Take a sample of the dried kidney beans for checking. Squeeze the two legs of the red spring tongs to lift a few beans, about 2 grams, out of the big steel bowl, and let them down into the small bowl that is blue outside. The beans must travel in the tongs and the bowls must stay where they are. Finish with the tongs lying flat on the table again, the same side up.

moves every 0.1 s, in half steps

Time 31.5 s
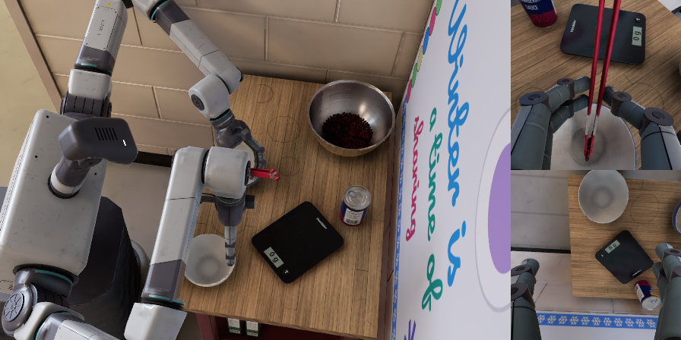C559 R487793389500600500505500600126t500425646i512574647m488574647e448758304 L497839452547573451428500431010t500514645i512488646m488486646e411771550

hold
hold
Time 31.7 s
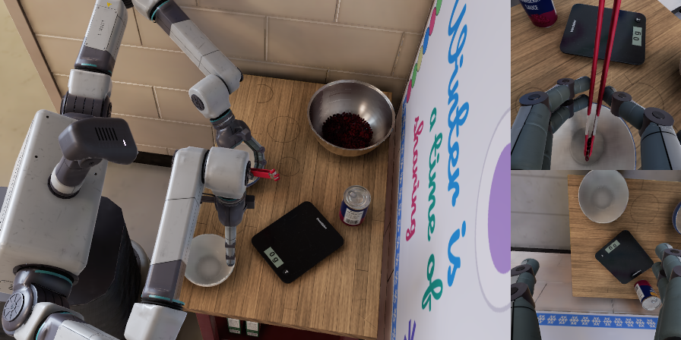C559 R487793389500600500505500600126t500425646i512574647m488574647e448758304 L497839452547573451428500431010t500514645i512488646m488486646e411771550

Lt500490496i500507498m500506499
hold
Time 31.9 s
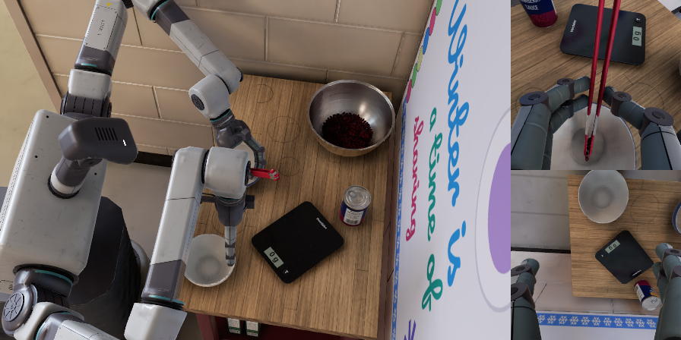C559 R487793389500600500505500600126t500425646i512574647m488574647e448758304 L497839452547573451428500431010t500514645i512487646m488486646e411771550

hold
Lt500495497i500505498m500504498
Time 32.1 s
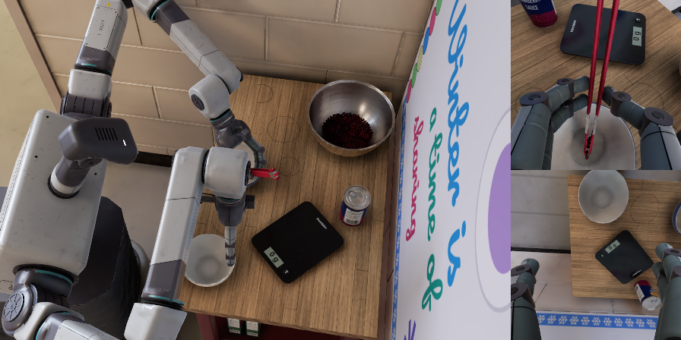C559 R487793389500600500505500600126t500425646i512574647m488574647e448758304 L497839452547573451428500431010t500514645i512487646m488485647e411771550

Lt500499499i500501499m500501499
Lt500501500i500500499m500499499
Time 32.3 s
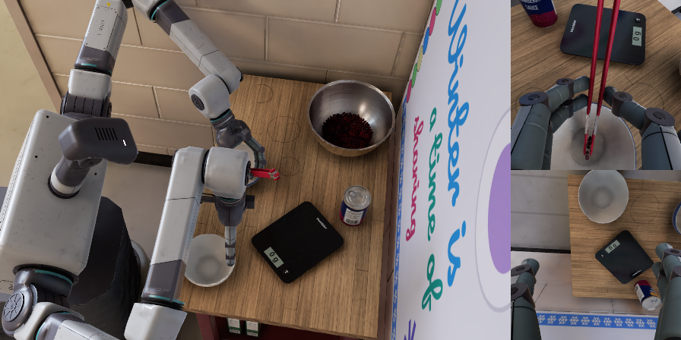C559 R487793389500600500505500600126t500425646i512574647m488574647e448758304 L497839452547573451428500431013t500515645i512486646m488484647e411771550

Lt500501500i500499500m500499500
Lt500501500i500499500m500499500
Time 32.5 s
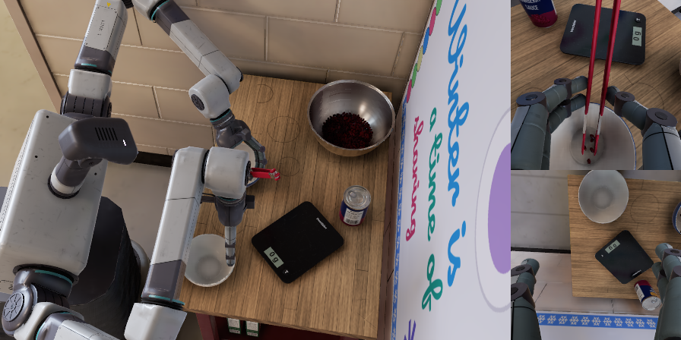C559 R487793389500600500505500600126t500425646i512574647m488574647e448758304 L497839452547573451428500431019t500519646i512484647m488482647e411771550

Lt500500499i500499499m500499499
hold
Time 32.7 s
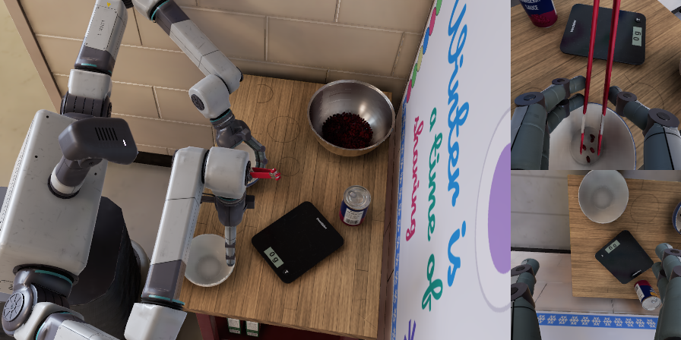C559 R487793389500600500505500600126t500425646i512574647m488574647e448758304 L497839452547573451428500431023t500521646i512482647m488480647e411771550

hold
Lt500496499i500503499m500503499
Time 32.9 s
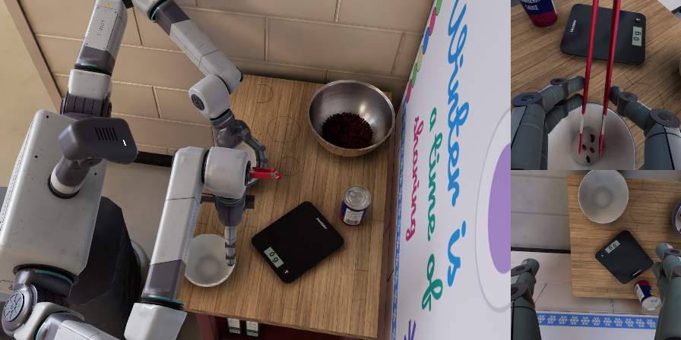C559 R487793389500600500505500600126t500425646i512574647m488574647e448758304 L497839452547573451428500431025t500521646i512481646m488479647e411771550

Lt500496499i500501500m500503499
Lt500493498i500504499m500505499
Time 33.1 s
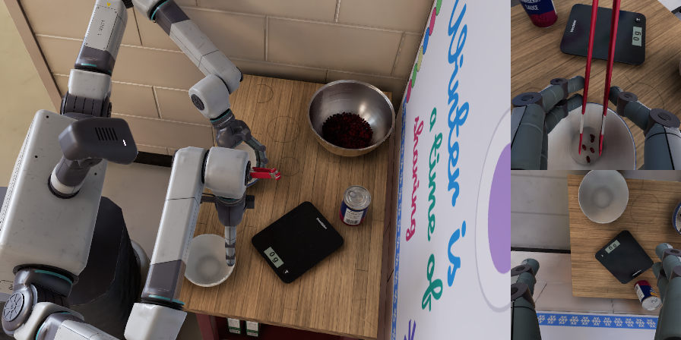C559 R487793389500600500505500600126t500425646i512574647m488574647e448758304 L497839452547573451428500431025t500521646i512480647m488479647e411771550

L497492501t500490497i500507498m500508498
L496480500t500488496i500509497m500510497
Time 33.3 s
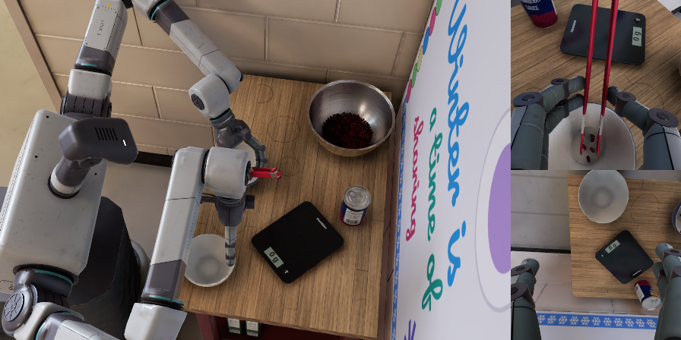C559 R487793389500600500505500600126t500425646i512574647m488574647e448758304 L497839452547573451428500431019t500518645i512483646m488481646e411771550

L497462501504502502500
L500440504507506505500t500491497i500508498m500508498
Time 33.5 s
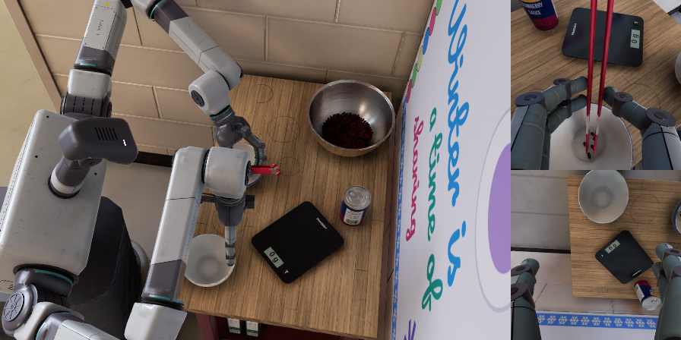C559 R487793389500600500505500600126t500425646i512574647m488574647e448758304 L497835452546574452427500431013t500514644i512485645m488484645e410771550

L502426516511510509500
L505426535516516513500t500495498
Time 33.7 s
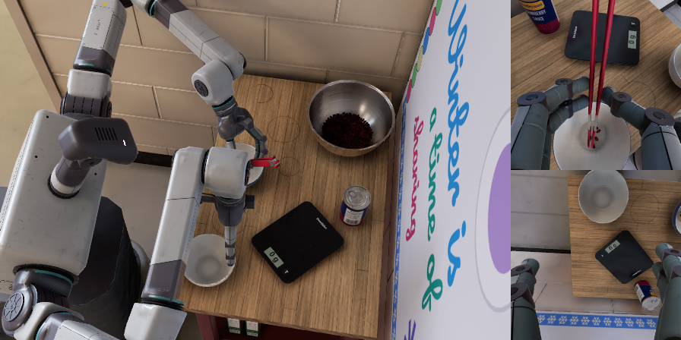C559 R487793389500600500505500600126t500425646i512574647m488574647e448758304 L498827454541578453425500434010t500513644i512487645m488486645e409771550

L507442555522522516500t500496499m500504499
L511476576523524518500t500498500i500502500m500502500
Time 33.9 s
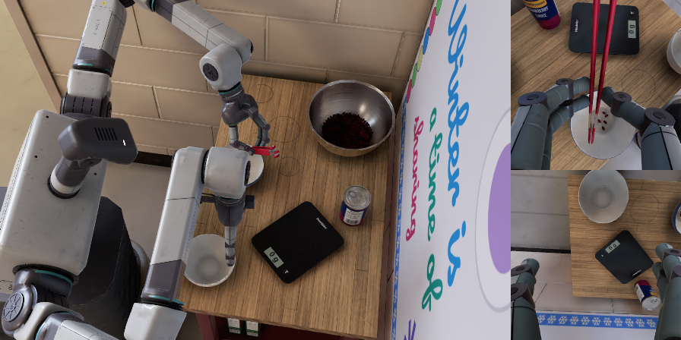C559 R487793389500600500505500600126t500425646i512574647m488574647e448758304 L499822461533584456419501441010t500514644i512487645m488486645e409770550

L512506588523522517500t500499500i500501500m500501500
L514526598526522516500t500499500i500501500m500500501
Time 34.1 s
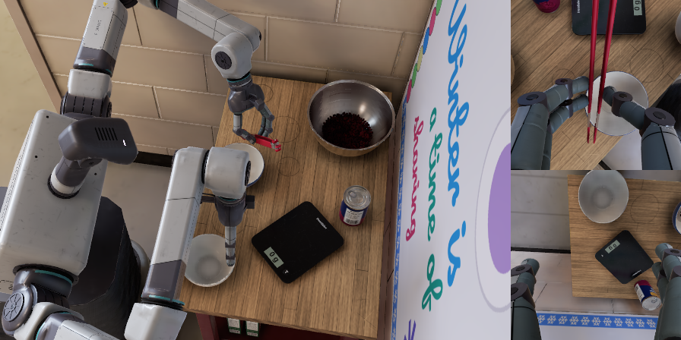C559 R488793389500600500505500600126t500425646i512574647m488574647e448758304 L500824471524589461415500448014t500515645i512485646m488485646e410771550

L513538597527524514500t500499500i500501500e520484489
L512544594529524515500t500499500i500501500m500501500e523480486
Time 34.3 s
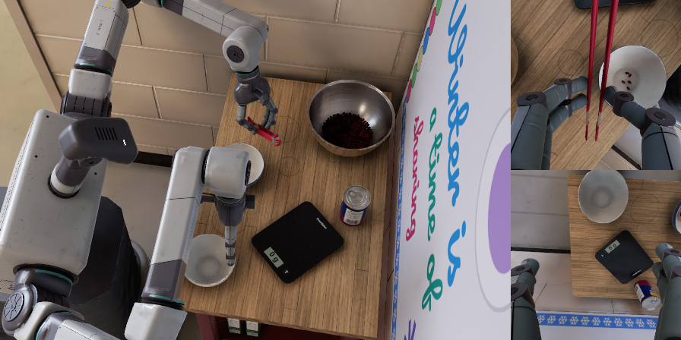C559 R487793389500600500505500600126t500425646i512574647m488574647e448758304 L502829481516593468410500455017t500517646i512484647m488483647e411771550

L512544594529522513500m500501499e526480485
L513546597530522511500t500498499i500501499e529484484
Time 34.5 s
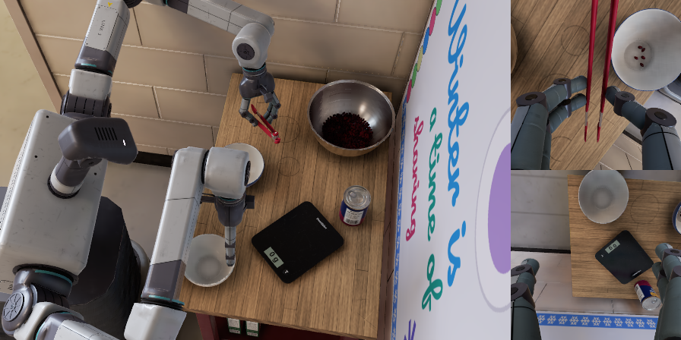C559 R487793389500600500505500600126t500425646i512574647m488574647e448758304 L503834491509597476407500463019t500519646i512483647m488482647e413770549

L513544597531524509500
L510548594531524509500i500502499m500502499
